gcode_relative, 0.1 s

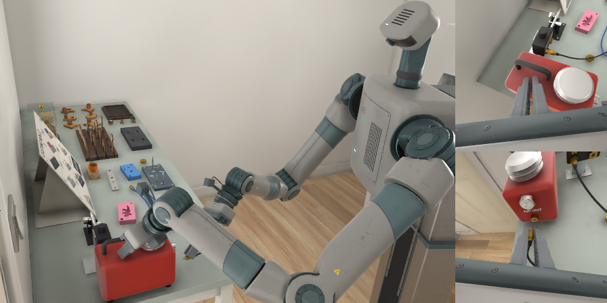R 613 57 60, 56 52 -64, 33 -85 -41, 12. L 783 155 142, 49 -40 -77, -63 -78 0, 6. Base. Camera 628 1070 847, -9 -91 -41, -100 8 6

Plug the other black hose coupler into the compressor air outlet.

T1 G91 G1 X0.0 Y0.0 Z0.0 A0.0 B0.0 C0.0 S0.3
T2 G91 G1 X0.0 Y0.0 Z0.0 A0.0 B0.0 C0.0 S8.2
